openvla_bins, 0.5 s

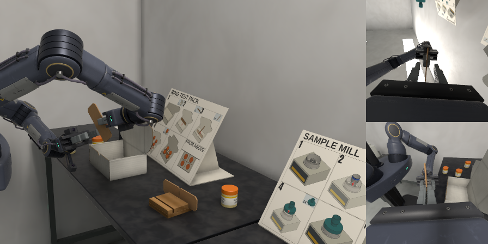R -253 -3 1285, -75 17 64, 61 -19 77, 2. L -304 41 1336, 73 -24 -64, 61 -19 77, 35. Base. Camera 587, 2 -97 -26

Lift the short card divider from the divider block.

128 128 128 128 128 128 0 146 122 113 128 128 127 81 128 128 128
